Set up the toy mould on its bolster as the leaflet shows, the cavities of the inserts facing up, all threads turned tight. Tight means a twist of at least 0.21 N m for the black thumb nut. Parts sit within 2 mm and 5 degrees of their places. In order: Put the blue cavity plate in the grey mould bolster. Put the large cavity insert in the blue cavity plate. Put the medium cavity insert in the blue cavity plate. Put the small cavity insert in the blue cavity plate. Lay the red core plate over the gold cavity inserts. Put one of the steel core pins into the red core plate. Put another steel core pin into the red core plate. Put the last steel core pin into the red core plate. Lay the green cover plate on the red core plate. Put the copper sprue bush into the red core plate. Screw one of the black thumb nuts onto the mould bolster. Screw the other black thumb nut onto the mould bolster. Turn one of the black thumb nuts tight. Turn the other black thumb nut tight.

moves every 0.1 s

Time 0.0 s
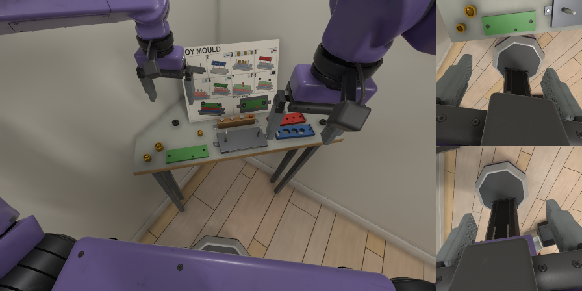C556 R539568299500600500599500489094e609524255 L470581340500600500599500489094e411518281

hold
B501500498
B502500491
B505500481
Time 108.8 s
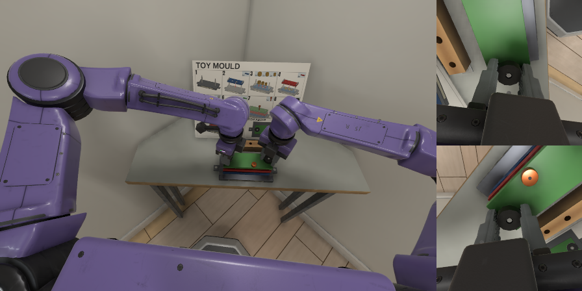C556 R544632322501600500427501569031e615569279 L509632324500600500447500415031e431549311

R498500500500579500500 L500500501500578500500
R498500500500579500500 L500500501500579500500e490529506
R498500500500579500500 L500500501500579500500
R498500500500579500500 L500500501500579500500e494530505
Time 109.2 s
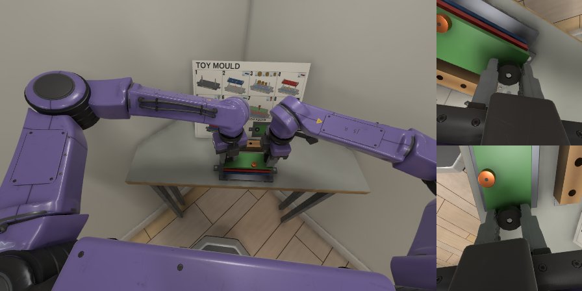C556 R544632322501600499506500600031e615574279 L509632324500600500401500486031e428558313

R498500500500579500500 L500500501500578500500
R498500500501579500500 L500500501500578500500e494529503
R498500501501566500500 L500500501500565499500
R498500501501543500500 L500500501500542499500
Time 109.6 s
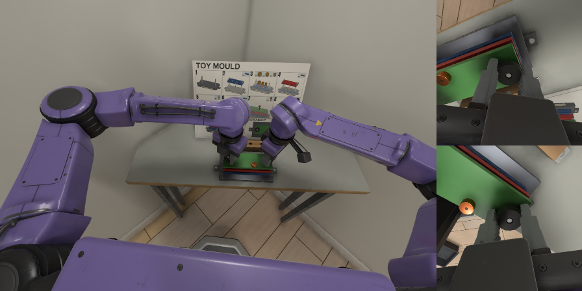C556 R544632322501600499577500564031e615578279 L509632324500600500422500562031e426567314

L500500501500520499500
hold
hold
hold
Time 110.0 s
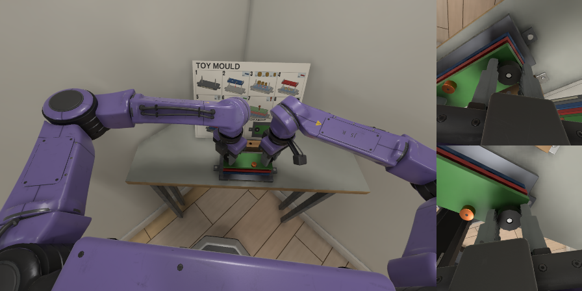C556 R544632322500600499583500556031e615579279 L509632324500600500429500570031e426568314

R498500501500500500512 L500500501500500500512
hold
hold
hold
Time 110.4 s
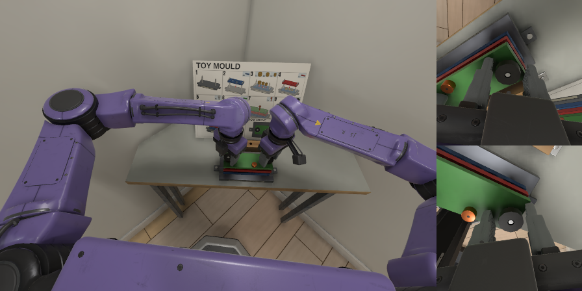C556 R544632322500600499583500556043e615579279 L509632324500600500429500570043e426568314

R500500500500497500500 L500500499500497499500
R500500500500476500500e499499501 L500500499500481499500
R500500500500453500500 L500500500500462500500
R500500500500433500500 L500499501500446500500e504484499
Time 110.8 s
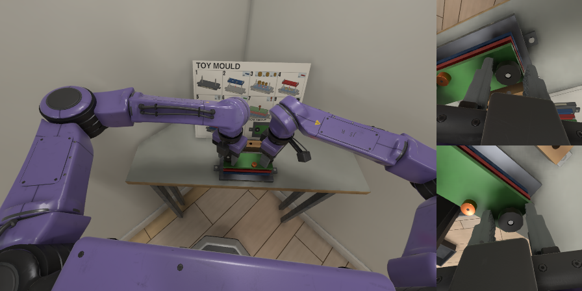C556 R544632322501600499563500578043e615579279 L509632324500600500414500551043e426567314

R500500500500425500500 L500499500500440500500
R501500500500423500500 L500499500500438500500
R500499500500422500500 L500500500500438500500e504479497
R500499500500422501500 L500500500500438500500
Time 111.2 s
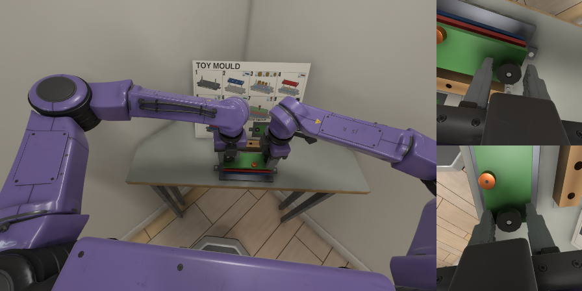C556 R544632322501600500482500598043e615574279 L509632324500600501401500484043e428560313

R500499500500422501500 L500500500500438500500e504480496
R500500500500422500500 L500499500500438500500
R500500500500423500500 L500499500500438500500e507479495
R499500500500422500500 L500500499500438500500
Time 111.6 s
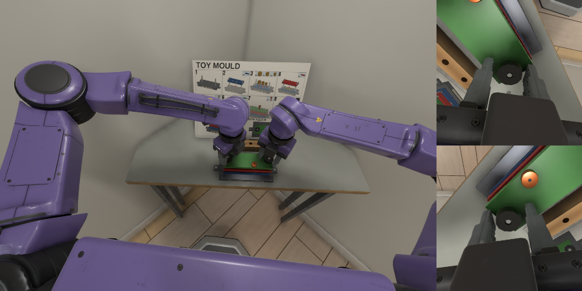C556 R544632322501600500413501550043e615569279 L509632324500600500434500425043e430552312

R500499500500426500500 L499500500500441500500
R500499500500446500500 L500500500500457500500e505485496
R500500499500470500460 L500499500500476500460
R500500500500490500460 L500500500499492500460
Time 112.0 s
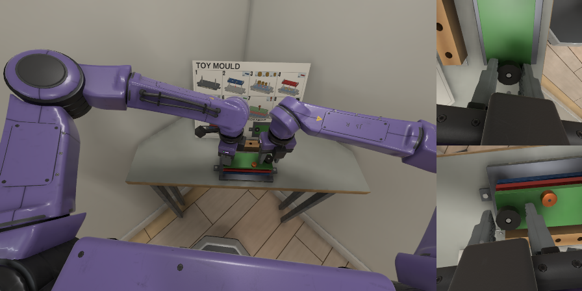C556 R544632322501600501400501494032e615566279 L509632324500600500475500403031e432547310

R500500500500498500460 L500500501500498500469
R499500500500500500490
R499500500500504500490 L500500501500504500500
R499500500500525500490e501508500 L500500501500520500500
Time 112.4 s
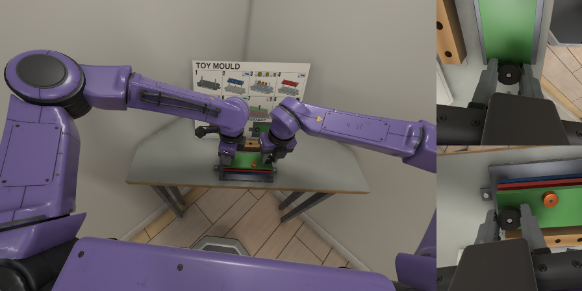C556 R544632322501600501400501495031e615566279 L509632324500600500474500403031e432547310

R499500500500548500500 L500500501500539500500
R499500500500568500500 L500500501500554500500
R498500500500576500500 L500500501500561500500e491523506
R498500500500578500500 L500500501500563500500
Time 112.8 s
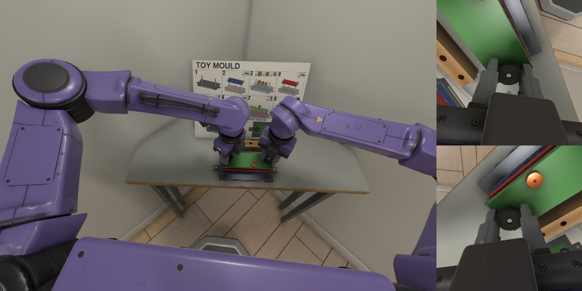C556 R544632322501600500420501561031e615569279 L509632324500600500427500432031e430552311

R498500500500579500500 L500500501500563500500
R498500500500579500500 L500500501500563500500e494525505
R498500500500579500500 L500500501500563500500
R498500500500579500500e500518500 L500500501500564500500e496518503
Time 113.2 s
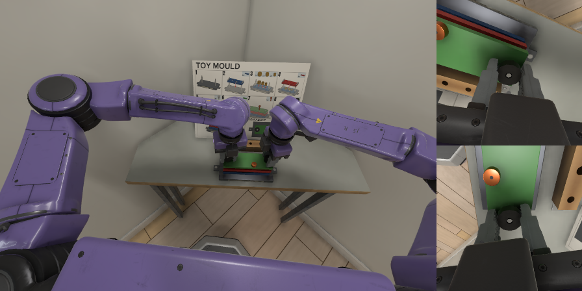C556 R544632322501600499495501600031e615573279 L509632324500600500400500494031e427560313

R498500500501579500500 L500500501500564500500e496524503
R498500500501579500500 L500500501500564500500
R498500501501575500500 L500500501500560500500
R498500501501555500500 L500500501500544499500
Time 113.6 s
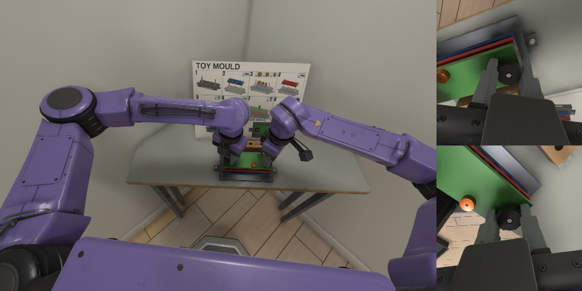C556 R544632322501600499572500570031e615578279 L509632324500600500419500559031e426566314

hold
R498500501500513500500
hold
hold
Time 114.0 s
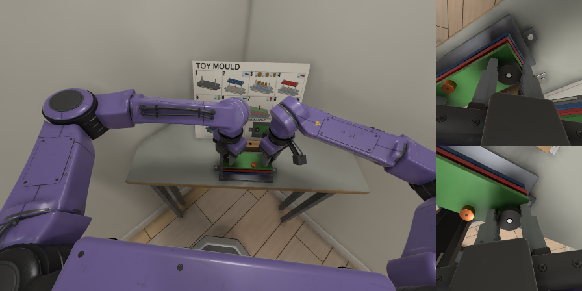C556 R544632322501600499583500556031e615580279 L509632324500600500428500569031e426568314

hold
R498500501501500500512 L500500501500501500512
hold
hold
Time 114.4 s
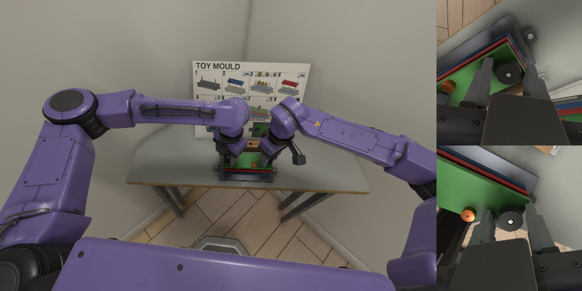C556 R544632322501600500583500556043e615580279 L509632324500600500428500570043e426568314

R500500500500501500500
R500500500500488500500 L500500500500490499500e500501500
R501500500500464500500 L500500500500471500500
R500500500500442500500 L500500500500453500500e501488499
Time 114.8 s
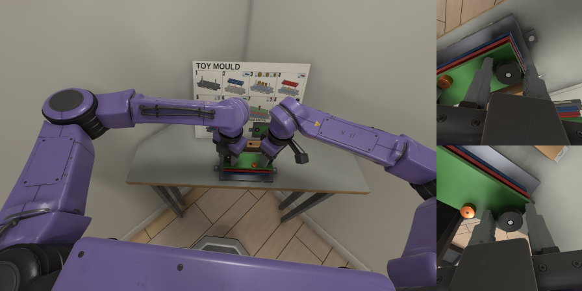C556 R544633322501600500570500571043e615579279 L509633324500600500418500557043e426568314

R500500500499428500500 L500500500500443500500
R500500500499424500500 L500500499500439500500
R500499500500422500500 L500499499500438500500e503478497
R500499500500422500500 L500499500500438500500
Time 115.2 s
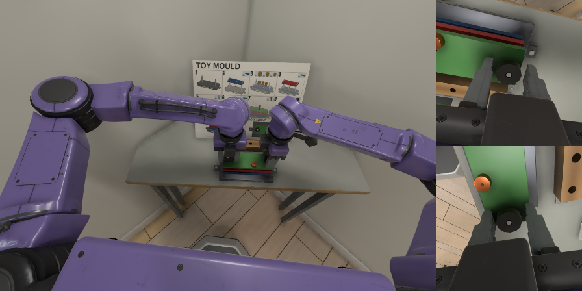C556 R544632322501600500493500600043e615574279 L509632324500600500400500493043e427561313

R500499499500422500500 L500499500500438500500e505481497
R500500500500422500500e501489499 L500500500500438500500
R500500500499422500500 L500500500500438500500
R500500500499423500500 L500500500500438500500
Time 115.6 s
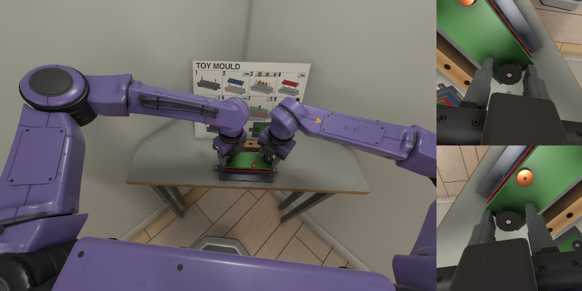C556 R544632322501600500419501558043e615570279 L509633324500600500428500431043e429555312

R500500500499423500500 L500499500500438500500e509478494
R500500500500436501500 L500499500500448500500
R500500500500458501500 L500499500500467500500
R500499500500481501460 L500500500500485500460
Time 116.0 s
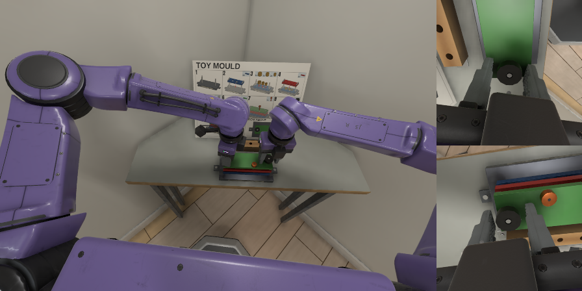C556 R544632322500600500400500496043e615567279 L509632324500600500474500404043e432548310

R500499500500494500460 L500500500500496500460
R500500500500499500460 L499500500500499500462
L500500501
R499500500500513500500 L500500501500511500500
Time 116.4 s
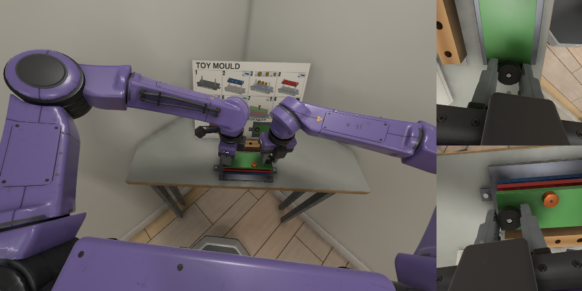C556 R544632322500600500400500493031e615566279 L509632324500600500476500403031e432547310

R499500500500537500500 L500500501500530500500
R499500500500559500500 L500500501500548499500e491518505
R499500500500573500500 L500500501500558499500
R498500500500577499500 L500500501500562500500e489525506
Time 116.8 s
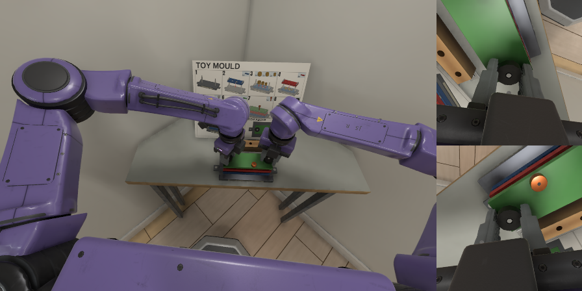C556 R544632322500600500414500552031e615568279 L509632324500600500433500426031e430551311

R498500500500579499500 L500500501500563500500
R498500500500579499500e500516501 L500500501500563500500e492526505
R498500500500579500500 L500500501500563500500
R498500500500579500500 L500500501500563500500
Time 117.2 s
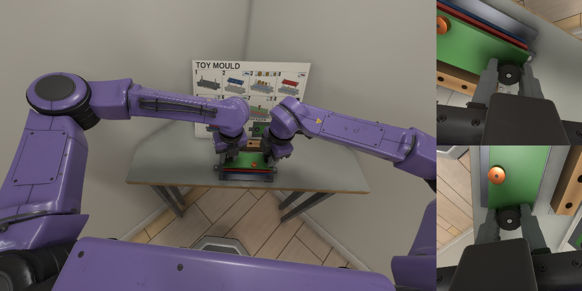C556 R544632322501600500484501599031e615573279 L509632324500600500401500486031e428559313

R498500500500579500500 L500500501500563499500e495523503
R498500500501579500500 L500500501500563499500
R498500500501579500500 L500500501500563499500e495523502
R498500501501566500500 L500500501500553499500
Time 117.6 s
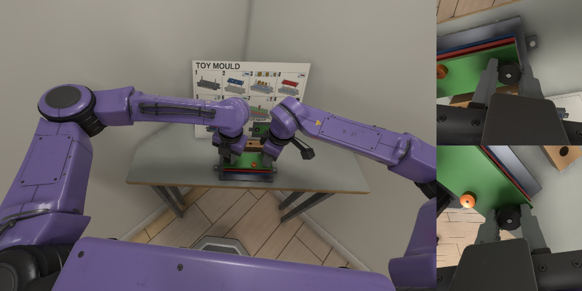C556 R544632322501600499565500576031e615577279 L509632324500600500415500553031e426565314

R498500501501543500500 L500500501500535499500
hold
hold
hold
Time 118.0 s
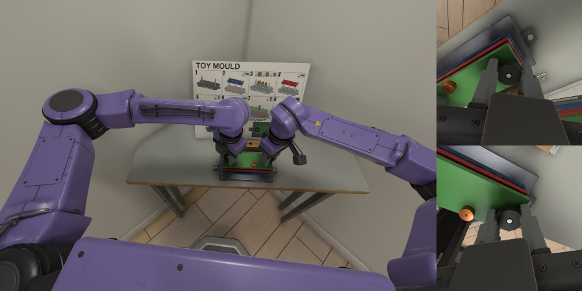C556 R544632322501600499583500556031e615580279 L509632324500600500428500570031e426568314

hold
R498500501500501500512 L500500501500500500511
hold
hold
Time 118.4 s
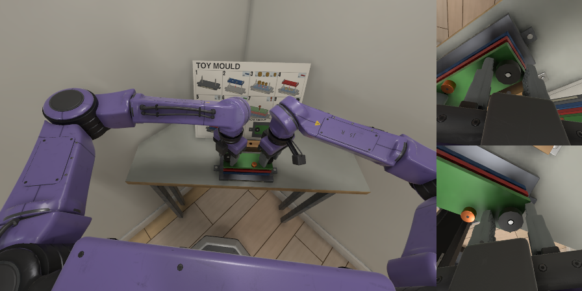C556 R544632322501600499583500556043e615580279 L509632324500600500428500570042e426568314

hold
R500500499500496500500 L500500499500497499500
R500500500500476500500 L500500499500481499500e500498500
R500500500500452500500e501493500 L500500500500462500500
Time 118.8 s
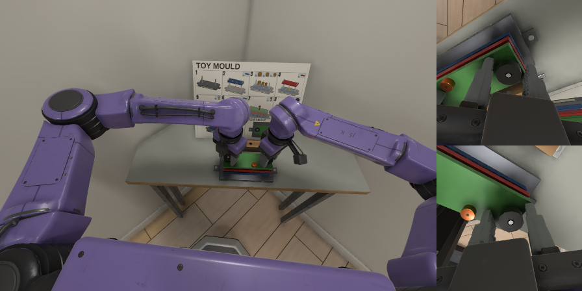C556 R544633322501600499576500565043e615580279 L509633324500600500422500563042e426568314

R500499500500433500500 L500500501500447500500
R500500500500425500500 L500500500500440500500
R500499500500423501500 L500499500500438500500e503477497
R500499500500422501500 L500499499500438500500
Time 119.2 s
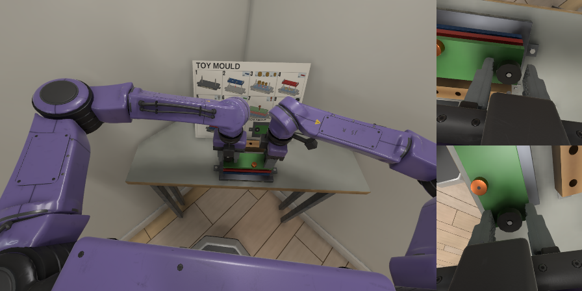C556 R544632322501600500504500600043e615575279 L509632324500600500400500502042e427562313

R500499500500422500500 L500500500500438500500e505480497
R500499500500422500500 L500500500500438500500
R500500500500422500500 L500500500500438500500e506479496
R500500500500422500500 L500500500500438500500
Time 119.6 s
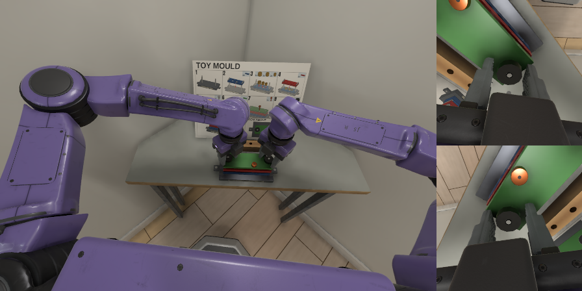C556 R544632322501600500426501567043e615570279 L509632324500600501422500437042e429555312

R500500500500422500500 L500499500500438500500e507479495
R500500500500427500500 L500499500500441500500
R500500500500447500500 L499499500500457500500
R500500500500470500460 L500500500499476500460
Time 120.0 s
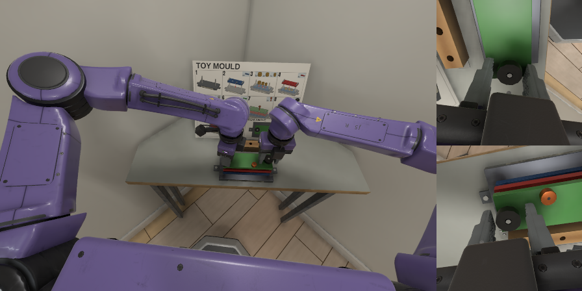C556 R544633322501600500400501498038e615566279 L509632324500600500472500404042e431548310

R500499500500489500460 L500500500499491500460
R499499500500497500469 L500500500500498500460
Re502504499
R499499500500504500500 L499500501500503500500
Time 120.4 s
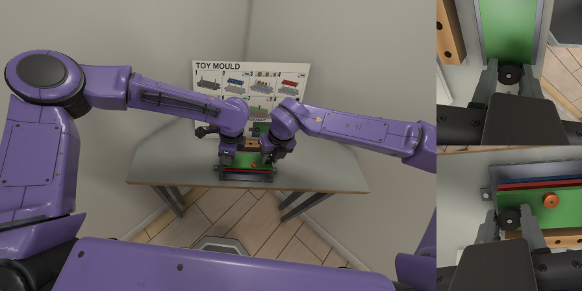C556 R544633322501600501400501493031e615566279 L509632324500600500476500403031e432547310

R499500500500521500500 L499500501500517500500
R499500500500542500500 L499500501500532500500e494514504
R499500500500558500500 L499500501500545500500
R498500500500565500500 L499500501500550500500
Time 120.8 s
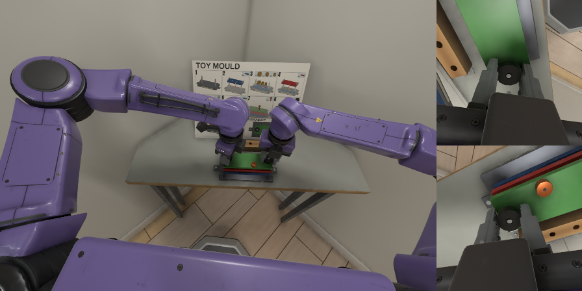C556 R544632322501600500406501535031e615568279 L509632324500600500445500416031e430550311

R498500500500566500500 L499500501500552500500e493520505
R498500500500567500500 L499500501500552500500
R498500500500567500500 L500500501500552500500
R498500500500567500500 L500500501500552500500e496521504
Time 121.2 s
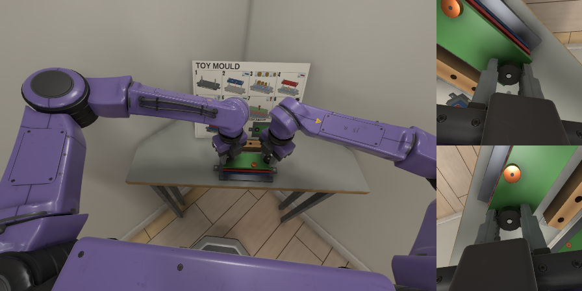C556 R544633322501600500455501589031e615571279 L509632324500600500409500459031e428556312

R498500500500567500500 L500500501500552500500
R498500500501564500500 L500500501500549500500
R498500500501547500500 L500500501500536500500
R498500500500527500500
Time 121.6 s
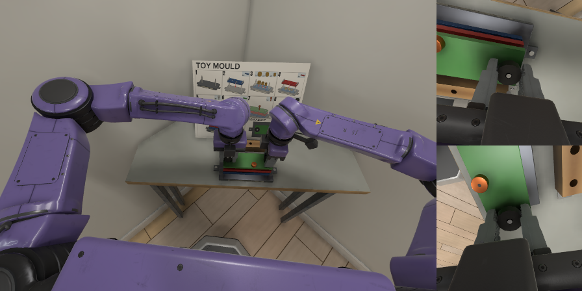C556 R544633322501600500516500599031e615575279 L509632324500600500400500506031e427561313

L500500501500509499500
hold
hold
hold
R499500500500513500500
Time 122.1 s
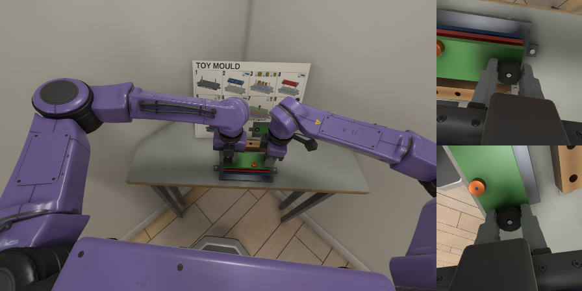C556 R544633322501600499521500598031e615575279 L509632324500600500401500510031e427562313

R499500500500522500500
R499500500500522500500
L500500500500501500500
hold
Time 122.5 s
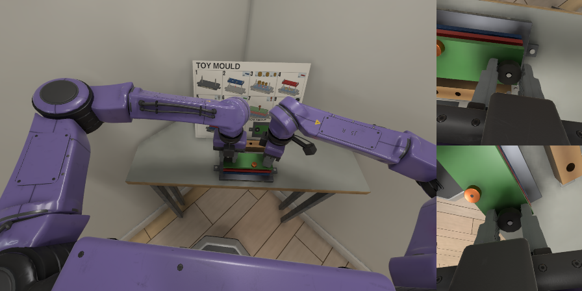C556 R544633322501600499539500592031e615576279 L509632324500600500401500511031e427562313

R500500500500502500500
hold
hold
R500500500500515500500
R500500500500527500500
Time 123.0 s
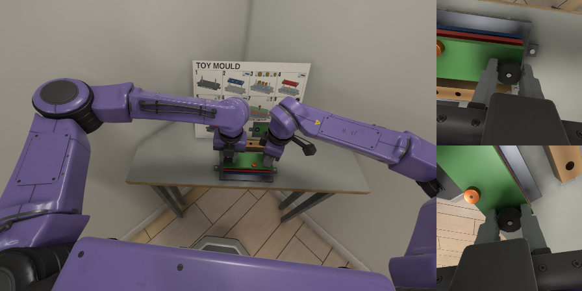C556 R544633322501600499542500591031e615576279 L509632324500600500401500511031e427562313

R500500500500528500500
hold
hold
hold
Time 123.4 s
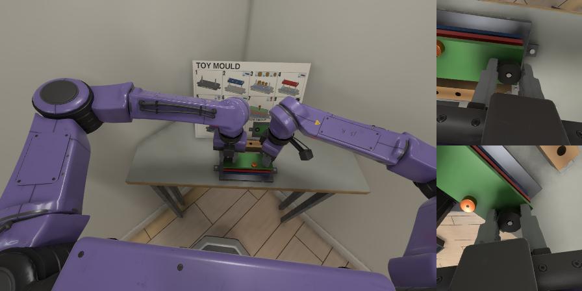C556 R544633322501600499562500579031e615577279 L509632324500600500401500511031e427562313

hold
R500500499500502500520 L500500500500501500519
hold
hold
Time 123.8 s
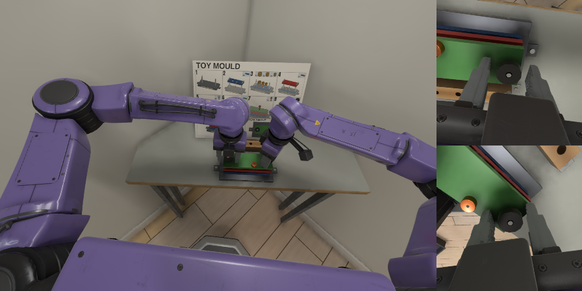C556 R544633322501600499563500578051e615578279 L509632324500600500401500511050e427562313

L500500500
R500497500500500500500 L499498500
R501487499e501499499 L498487499
R505473497e503492497 L495474497
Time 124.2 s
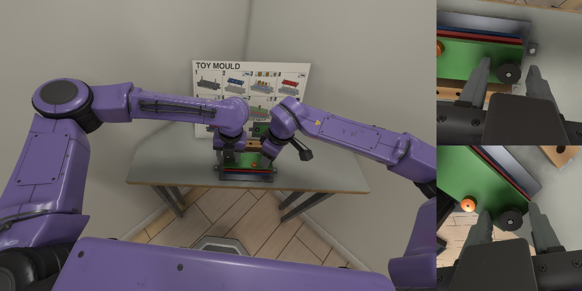C556 R544632322501600499563500578050e615577279 L509632324500600500401500512050e427562313

R514460491 L486460492
R524454483 L475454485e471475487
R535458475 L462458478e458477482
R542466469 L454466473e452484479
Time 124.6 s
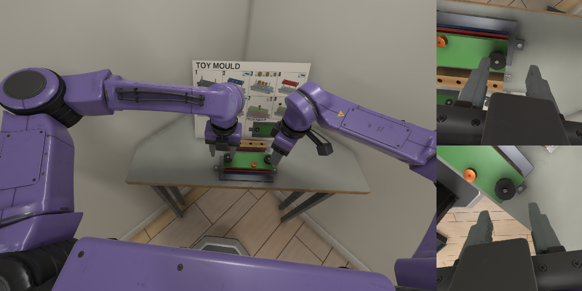C556 R550618318500600500563500578050e620572273 L503618320501600500401501512050e419554310

R542478470 L455478474e455491479
R536487475 L462487478
R523494484 L475494486
R512497492 L487498493
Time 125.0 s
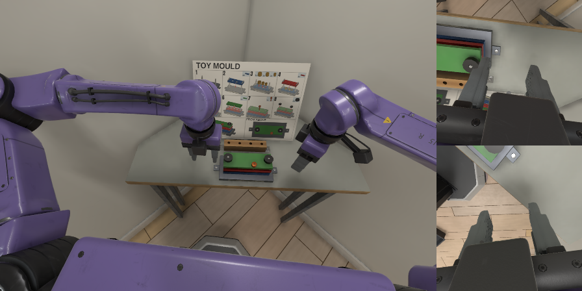C556 R562613310500600500563500578050e628570260 L490612313501600501401501512050e406552304

hold
hold
hold
hold
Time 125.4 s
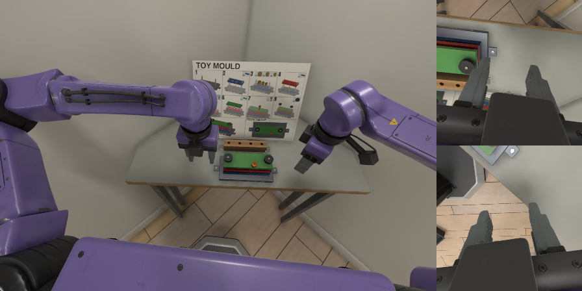C556 R563612309501600499563500578050e629570259 L489612312500600500401500512050e405552303

hold
hold
hold
hold
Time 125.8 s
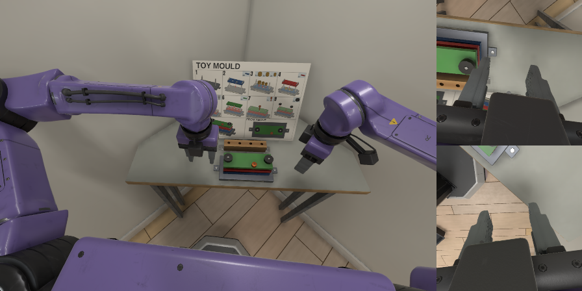C556 R563612309501600499563500578050e629570259 L489612312500600500401500512050e405552303

hold
hold
hold
hold
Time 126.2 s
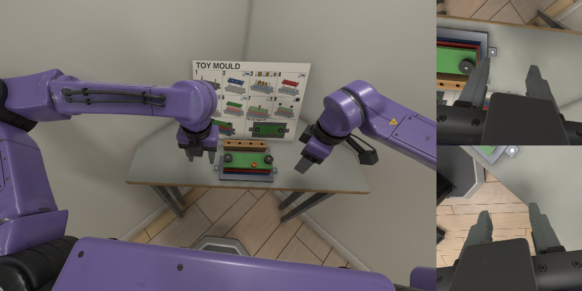C556 R563612309501600499563500578050e629570259 L489612312500600500401500512050e405552303

done
